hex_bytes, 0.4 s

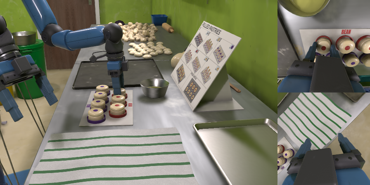R -253 285 635, 48 82 -30, -53 0 -85, 94. L -85 415 1088, 7 100 -1, -17 0 -99, 47. Base. Camera 456, -1 37 93, 100 1 0

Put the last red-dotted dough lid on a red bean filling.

800800800800800800000800800800800800800410800800800
